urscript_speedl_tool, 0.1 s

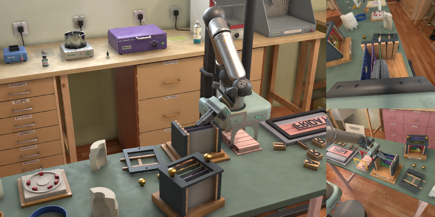R 137 795 1492, -76 57 -31, -37 1 93, 2. Base. Camera 934, 0 44 90, 100 1 0

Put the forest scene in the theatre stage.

speedl(in_tool([0.000, 0.000, 0.000, 0.00, 0.00, 0.00]), a=5)
rq_move(223)
set_base([0.000, 0.000, 0.00])
